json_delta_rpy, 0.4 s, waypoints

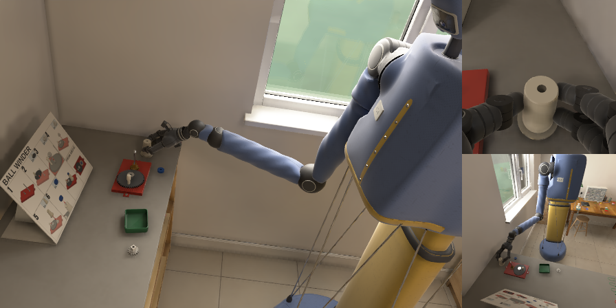R 875 -527 54, 77 -22 -60, -27 -96 1, 29, tips 0 -26 176, 15 25 178, -15 27 178. Base. Camera 723 1002 1237, -11 -78 -61, -99 3 14

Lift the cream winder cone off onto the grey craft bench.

{"arm": {"position": {"x": 0.1, "y": -0.1, "z": 0.3}, "grip": 0.21, "thumb": {"thumb_x": 0.0, "thumb_y": -2.1, "thumb_z": 0.2}, "index": {"index_x": 0.0, "index_y": 2.4, "index_z": 0.1}, "middle": {"middle_x": 0.0, "middle_y": 2.3, "middle_z": 0.2}}, "base": {"forward": 0.0, "left": 0.1, "turn_left": 0.0}}
